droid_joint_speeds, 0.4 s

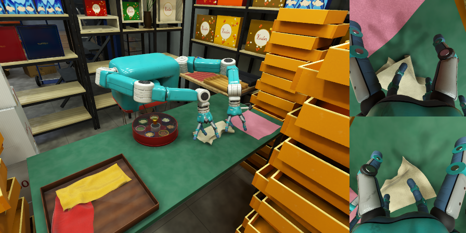R joints 100 10 -82 60 -100 75 66, 553 76 49, 31 4 -95, -94 -13 -31, 63, tips 0 -70 123, 97 0 108, 0 7 123, -75 0 122. L joints 87 59 -81 88 -95 71 53, 583 272 44, 24 0 -97, 97 6 24, 67, tips 0 70 123, 96 0 108, 0 -10 123, -75 0 122. Torso joints 319. Base. Camera 1097 -560 648, -68 52 -52, 59 81 4

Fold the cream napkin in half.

[0.02, 0.03, 0.04, 0.03, 0.06, 0.05, -0.01, 0.50, 0.000, 0.000, 0.000, 0.000, 0.000, 0.000, 0.000, 0.000, 0.000, 0.000, 0.000, 0.000, 0.01, -0.14, 0.02, -0.31, 0.04, 0.01, -0.18, 0.47, 0.000, 0.000, 0.000, 0.000, 0.000, 0.000, 0.000, 0.000, 0.000, 0.000, 0.000, 0.000, 0.000, 0.000, 0.000, 0.000]
